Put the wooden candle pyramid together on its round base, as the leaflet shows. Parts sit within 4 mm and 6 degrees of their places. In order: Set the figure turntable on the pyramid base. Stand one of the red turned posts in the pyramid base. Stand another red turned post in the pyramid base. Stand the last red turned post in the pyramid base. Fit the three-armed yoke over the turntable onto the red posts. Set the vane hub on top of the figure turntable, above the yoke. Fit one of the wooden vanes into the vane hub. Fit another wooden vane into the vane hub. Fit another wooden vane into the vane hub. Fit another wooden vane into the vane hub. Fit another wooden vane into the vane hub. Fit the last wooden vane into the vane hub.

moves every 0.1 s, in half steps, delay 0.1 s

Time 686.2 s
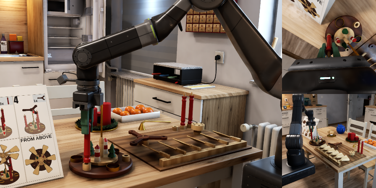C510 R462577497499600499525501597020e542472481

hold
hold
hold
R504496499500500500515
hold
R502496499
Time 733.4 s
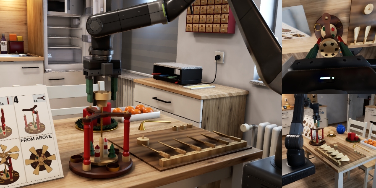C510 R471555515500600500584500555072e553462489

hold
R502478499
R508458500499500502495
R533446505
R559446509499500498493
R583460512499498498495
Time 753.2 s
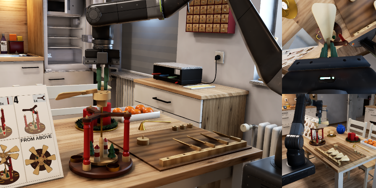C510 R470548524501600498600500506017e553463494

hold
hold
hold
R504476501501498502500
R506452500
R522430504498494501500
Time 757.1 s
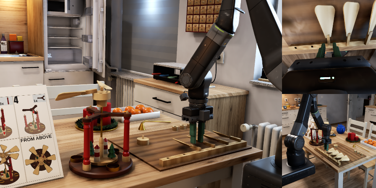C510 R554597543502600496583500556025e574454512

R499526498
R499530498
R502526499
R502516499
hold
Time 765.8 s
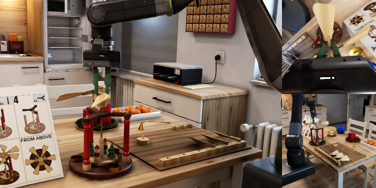C510 R472548506500600501400500493022e557459485

hold
R502478501500502500500
R507460502500506500500
R519454507500518500500
R536458514498530501500
R549472523498538501500
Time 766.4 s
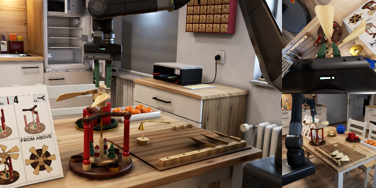C510 R473541507500600501400500499022e560457485

R556488527499538498500
R559504528499538498500
R561510528500538500500
R561512528500538500500
R559514528499536498500
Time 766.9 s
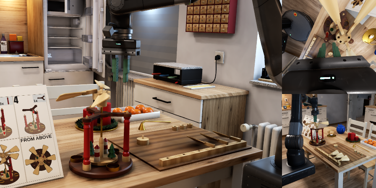C510 R487539513500600500406500534022e571451487

R558518526499536498500
R558518526500538500500
R558520526500538500500
R556522527499538498500
R556522527499538498500
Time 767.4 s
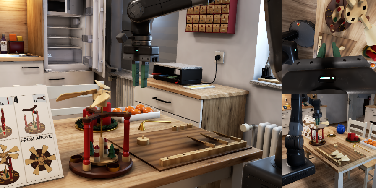C510 R502544521500600499423501564022e580447489

R556524527499536498500
R556524527500536500500
R556526527502538499503
R556526525501538498500
R554528526499538498500
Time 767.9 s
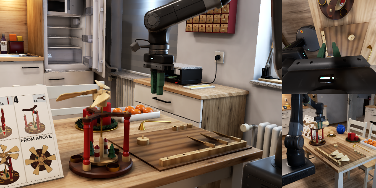C510 R517551528501600498450502587022e587445491

R554528526499538498500
R554528526499536498500
R553528524500536500500
R553530524502538499500
R553532524501538498500
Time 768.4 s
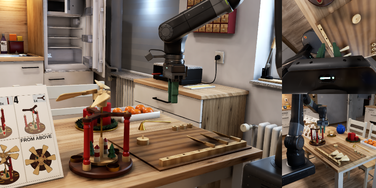C510 R531559535501600497483503599025e590444494

R551532524499536498500
R551534524499536498500
R551534524501538498500
R549534525501538498500
R549534523499538498500
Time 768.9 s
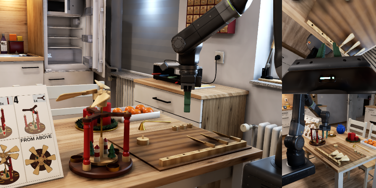C510 R545568541502600497519503598025e591444498

R549536523500538500500
R549538523502538499500
R548540521501536498500
R546540522501536498500
R544542520501538498500
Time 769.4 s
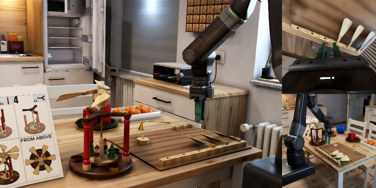C510 R557579547502600496552502586025e589446505

R541544519501538498500
R539548518499536498500
R534548515499534498500
R524542510501528498500
R514534504502518499500
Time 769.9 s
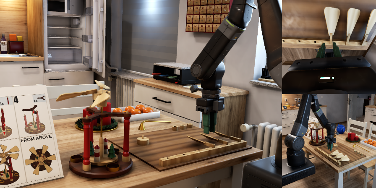C510 R568591553502600495577501563025e584451516

R506522500502508499500
R502510499
R500502500500500500500
hold
hold
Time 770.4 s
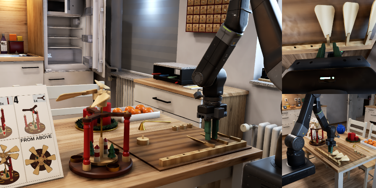C510 R570596553503600496583500556025e581454520

hold
hold
hold
R499500498
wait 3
R499514498500500500497
R499526498
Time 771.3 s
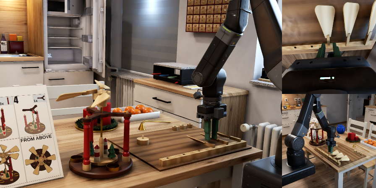C510 R569597553503600496583500556025e581454520

R499530498
R499526498
R499516498500502500500
hold
hold
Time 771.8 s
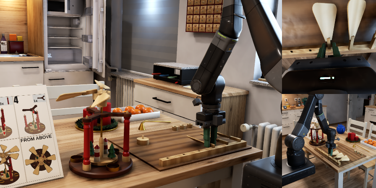C510 R569603553503600496583500556022e576458524

R502498499501500502493
hold
R502498499500500500500
R502498499500500500493
hold
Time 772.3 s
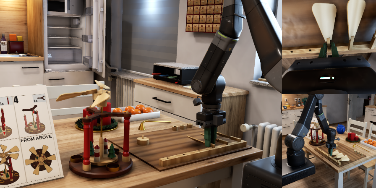C510 R569603553503600496583500556011e576458524

R501500498500500500497
hold
R499500498500500500497
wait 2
R502484499
R500468500
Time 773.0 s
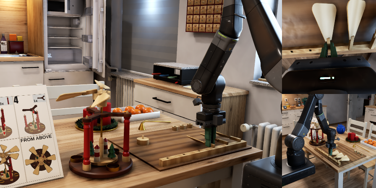C510 R569603553503600496583500556009e576458524

R500456500
R499450498500502500500
R493440496502512499500
R483430491502524499500
R466424485501532498500
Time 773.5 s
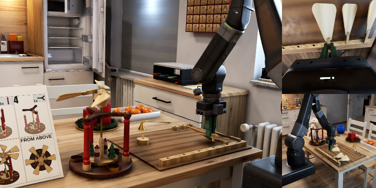C510 R568591553502600496585500553009e584451516

R451424482501536498500
R439428477502536499500
R434434474502536499500
R429438473502536499500
R427442472502538499500
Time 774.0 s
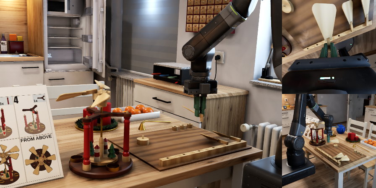C510 R554572548503600497597498523009e592444501

R424446471502538499500
R424448471502536499500
R422450469502536501500
R422452469502538501500
R420456470502538501500
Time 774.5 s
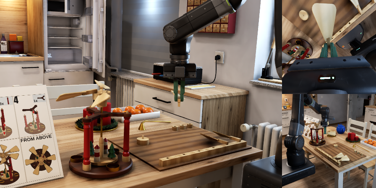C510 R534557540503600499599497489009e591444495

R418458471502536499500
R417458469502536499500
R417460469502536501500
R417462469502538501500
R417464469502538501500
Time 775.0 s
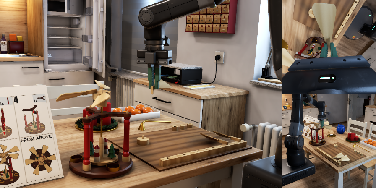C510 R511546532503600501589497455009e582446493

R415466467502536501500
R415470467502536501500
R415476467502536501500
R420484470502534501500
R439498477502526501500
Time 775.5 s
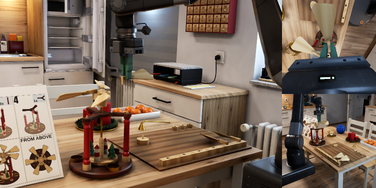C510 R488538523504600502569499428009e568452491

R462510484501516502500
R483510493501508502500
R497506497
hold
hold
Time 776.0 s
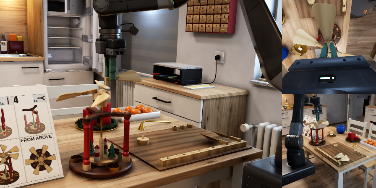C510 R478539520504600503558500418009e561457490

R502498499
hold
R502500499
R504510501
R505520503498500501500
R505522503
R502518501
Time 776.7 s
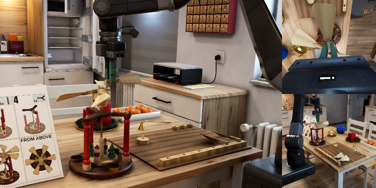C510 R478542520503600502558500419009e560457490

R504514501499502502500
R504514501497502505500
R506514500498504507500
R506516500497504505500
R506508500
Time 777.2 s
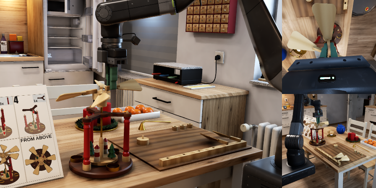C510 R478547520501600501557500418009e560457491

hold
hold
R502500499
R502500499501500502513
hold
R504498499
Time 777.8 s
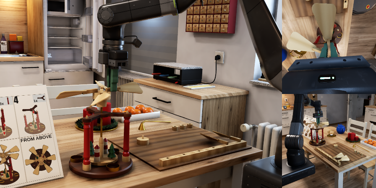C510 R479548520499600500556500417009e561457491

hold
R502496499
hold
hold
hold
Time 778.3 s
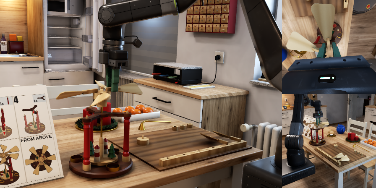C510 R479548520499600500556501417022e561457491

hold
hold
hold
R504498501
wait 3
R504474499500498500500
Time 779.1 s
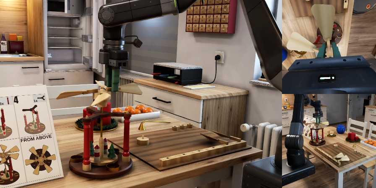C510 R479548520499600500556501417022e561457491

R504450501500494500500
R509422503500486500500
R519406507499476498500
R539404513498470499500
R561416521498468501500
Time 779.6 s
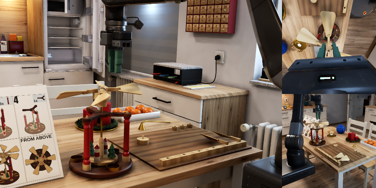C510 R481530522500600499566500425022e566454491

R581442532500470500500
R595472538499470498500
R600502541499468498500
R600520541500468500500
R600534539500470500500
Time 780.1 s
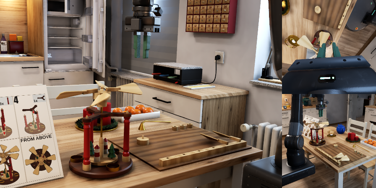C510 R504522531500600498585499448022e584445491

R597542537499470498503
R593548537499468498500
R590552535499468498500
R588556534500470500500
R586560535500470500500
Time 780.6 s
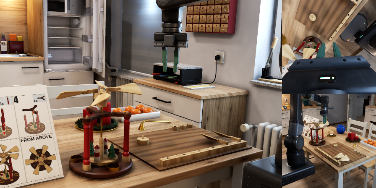C510 R529534541501600498597499475025e597442492

R584562535500468500500
R583564533499468498500
R581566532499468498500
R578570531500470500500
R578572531500470500500
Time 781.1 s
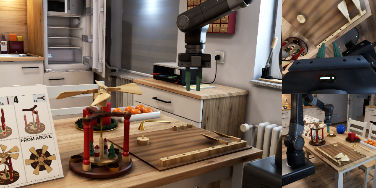C510 R551552550501600497600499504025e601441494

R576574529500468500500
R574574530500468500500
R571576529500470500500
R569580527500470500500
R566582526500468500500
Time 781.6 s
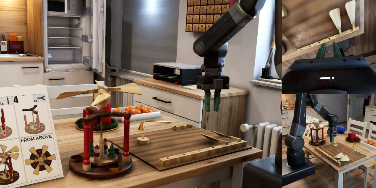C510 R571573558501600496595500532025e598444504

R561584523500468500500
R553584522500470500500
R536570514499478498500
R519552507499486498500
R509530502
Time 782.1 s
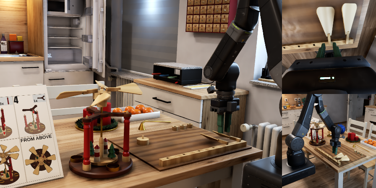C510 R584594563503600495584500555025e591452524

R504514499
hold
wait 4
R499500498
hold
R499498498
